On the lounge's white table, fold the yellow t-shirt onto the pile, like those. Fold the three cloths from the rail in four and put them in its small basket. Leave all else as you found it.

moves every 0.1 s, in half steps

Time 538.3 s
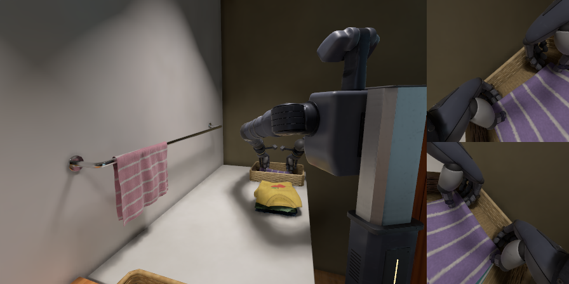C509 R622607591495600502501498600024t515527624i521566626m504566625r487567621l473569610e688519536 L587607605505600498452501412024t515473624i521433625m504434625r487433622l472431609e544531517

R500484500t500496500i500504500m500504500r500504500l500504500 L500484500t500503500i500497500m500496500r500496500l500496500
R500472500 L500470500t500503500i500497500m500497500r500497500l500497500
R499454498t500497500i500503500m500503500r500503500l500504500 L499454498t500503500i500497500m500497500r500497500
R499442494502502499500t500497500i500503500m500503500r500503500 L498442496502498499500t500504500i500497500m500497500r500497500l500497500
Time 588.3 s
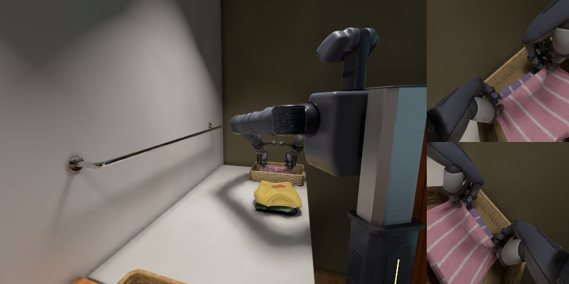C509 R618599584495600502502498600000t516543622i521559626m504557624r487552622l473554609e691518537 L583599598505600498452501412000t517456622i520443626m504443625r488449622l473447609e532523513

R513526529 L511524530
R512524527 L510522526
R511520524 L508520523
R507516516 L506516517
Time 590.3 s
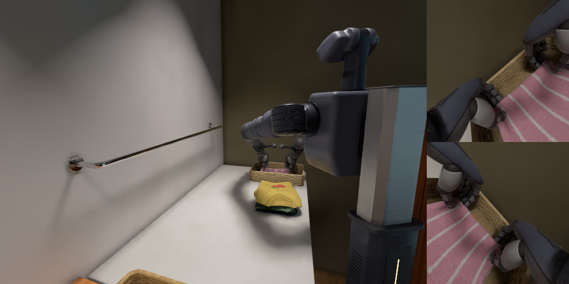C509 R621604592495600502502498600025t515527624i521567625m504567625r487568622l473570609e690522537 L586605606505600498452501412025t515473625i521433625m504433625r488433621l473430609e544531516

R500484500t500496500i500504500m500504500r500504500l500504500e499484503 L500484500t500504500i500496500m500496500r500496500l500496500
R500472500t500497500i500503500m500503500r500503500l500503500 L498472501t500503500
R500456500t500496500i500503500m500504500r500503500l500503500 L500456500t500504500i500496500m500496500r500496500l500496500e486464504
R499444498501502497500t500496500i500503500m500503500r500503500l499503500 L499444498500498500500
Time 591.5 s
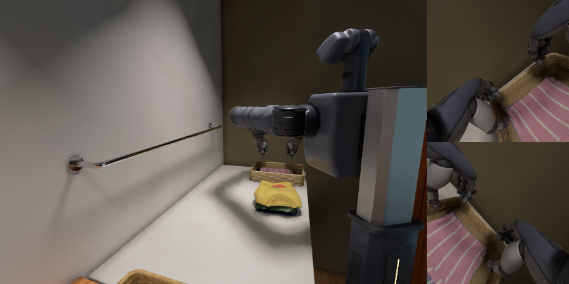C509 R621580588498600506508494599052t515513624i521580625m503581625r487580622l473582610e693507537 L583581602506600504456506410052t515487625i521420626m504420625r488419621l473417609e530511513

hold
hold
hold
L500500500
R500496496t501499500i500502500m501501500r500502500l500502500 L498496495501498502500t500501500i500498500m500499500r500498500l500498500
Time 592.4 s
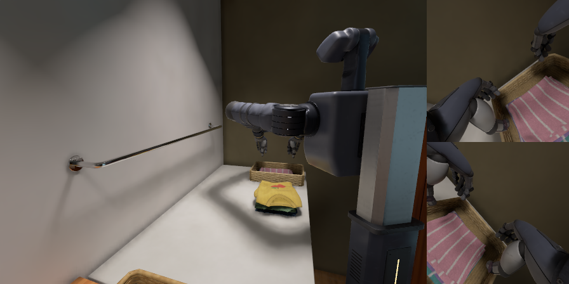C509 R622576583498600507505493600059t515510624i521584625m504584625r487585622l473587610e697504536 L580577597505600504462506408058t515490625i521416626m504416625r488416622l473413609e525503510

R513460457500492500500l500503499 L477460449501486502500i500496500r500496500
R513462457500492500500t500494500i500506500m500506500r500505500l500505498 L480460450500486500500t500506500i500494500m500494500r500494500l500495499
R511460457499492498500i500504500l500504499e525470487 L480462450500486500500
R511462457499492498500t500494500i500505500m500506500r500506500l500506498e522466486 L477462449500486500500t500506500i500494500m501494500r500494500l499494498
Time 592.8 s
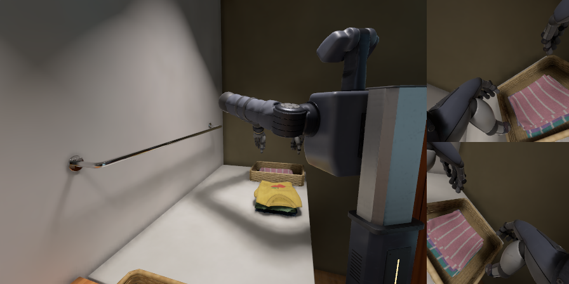C509 R625568574498600507499493600071t515504624i521590625m504590626r487590622l473592608e704499533 L576568586503600506471507404071t515496625i521410626m503410625r487410622l473408608e517493503

R513460457502492499500e526474484 L477462449500486500500
R513460457502492499500t500494500i500506500m500506500r500506500l500504498e527480483 L477460449501486502500t500506500i500494500m500494500r500494500l500495498
R514460458500492500500e526478484 L480460450501486502500m500496500e472468462
R514462458499492498500t500494500i500506500m500505500r500506500l499504498 L480462450500486500500t500506500i500495500m500494500r500494500l500496498e472472462
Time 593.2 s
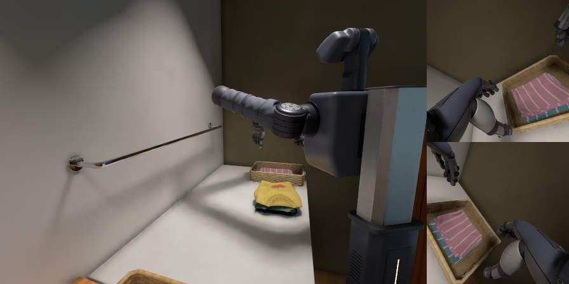C509 R628560565498600508493492599084t515498624i521596626m504596626r487597622l473597606e710494529 L571560575502600507482508402084t515502625i521403626m504404625r487403622l472403606e510487495

R511462457499492498500l500502499 L478462451500486500500e474474461
R511462457500492500500t500494500i500505500m500506500r500506500l500505498 L477462449501486502500t500506499i500496500m500494500r500495500l500496498
R511460457500492500500 L477460449501486502500i500496500
R512462459500494500500t500496499i500504499m500505500r501505500l500504498 L480462452498488501500t500505499i500495499m500495500r500495500l499495497
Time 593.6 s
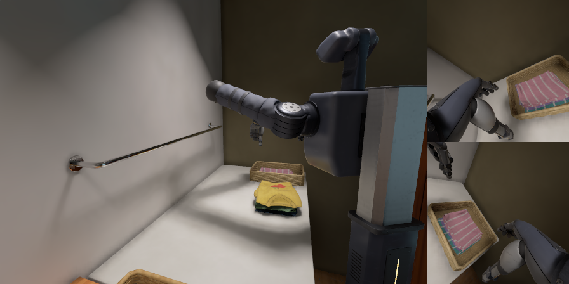C509 R631551556498600508487491599096t515491624i522603625m504602626r487603622l472602604e715489525 L566551564501600509492509401096t515508624i521398625m504398625r487398622l473399604e504482486

R511466462500494500500 L482466455498490501500
R508474470499494498500t500497499i500503499m500503500r500503499l500502499 L484472465500490500500t500503499i500497499m500497500r500497500l499497498
R506482480499496498500 L487480475500492500500
R503488488 L493488485r500499500
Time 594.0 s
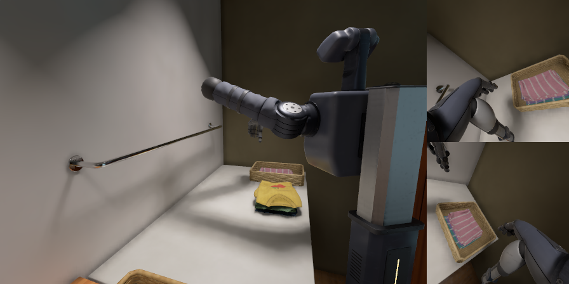C509 R633545549498600509483491598096t515488623i522606624m504606626r487607621l472604602e718487522 L563545556500600509499509400096t515512623i521395624m504394626r487394622l472399604e500480479

R502496495500498500500 L498496495
hold
hold
hold
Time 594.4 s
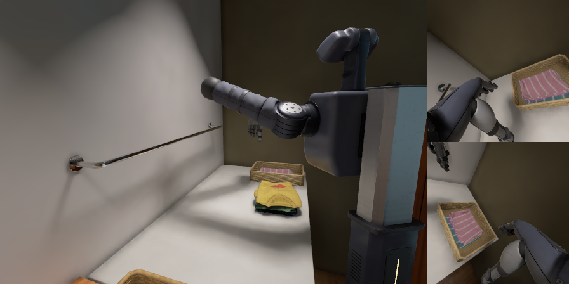C509 R633545549498600509483491598096t515488623i522606624m504606626r487607621l472604602e719486522 L562545556500600508499508400096t515512623i521394624m504394626r487393622l472399604e500480478

hold
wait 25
Ll500498499
hold
hold
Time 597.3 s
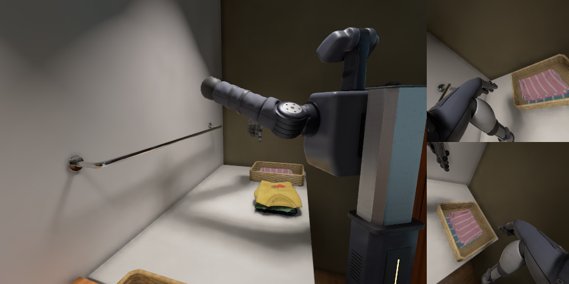C509 R633545549498600509483491598096t515488623i522606624m504606626r487607621l472604602e719486522 L562545556500600508499508400096t515512623i521394624m504394626r487393622l472396603e500480478

hold
hold
hold
hold
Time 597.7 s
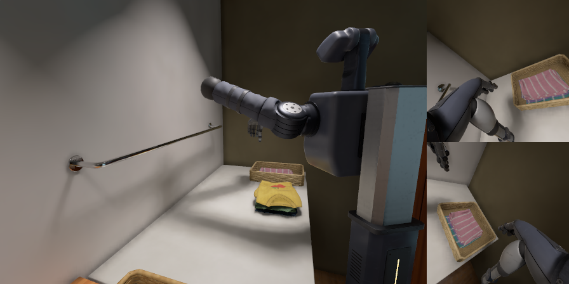C509 R633545549498600509483491598096t515488623i522606624m504606626r487607621l472604602e719486522 L562545556500600508499508400096t515512623i521394624m504394626r487393622l472396602e500480478

hold
hold
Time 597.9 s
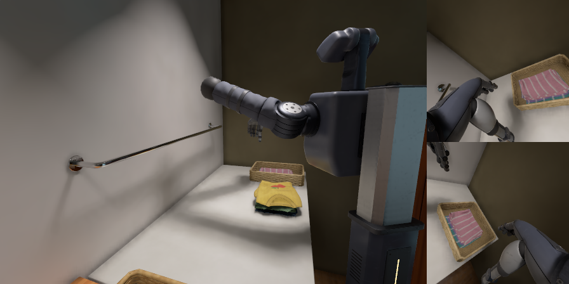C509 R633545549498600509483491598096t515488623i522606624m504606626r487607621l472604602e719486522 L562545556500600508499508400096t515512623i521394624m504394626r487393622l472396602e500480478

hold
hold
hold
hold
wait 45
done
